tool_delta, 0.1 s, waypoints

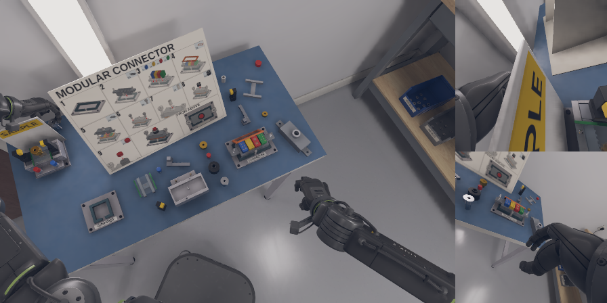R 225 734 149, 0 100 0, -4 0 100, 30, tips 13 18 104, 20 61 105, 5 60 105, -8 34 56, -18 33 51. L -514 816 396, 8 98 -17, -55 -10 -83, 17, tips 13 -24 104, 20 -51 105, 5 -55 106, -8 -34 48, -18 -33 44. Base. Camera 1711, 4 94 35, 100 -4 0

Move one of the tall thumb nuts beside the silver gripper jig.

R500500500500500501501t500500500i500500500m500500500r500500500l501500499 L502502486501499500485t501487496i499506498m500507498r500500500l500499500 B500500500
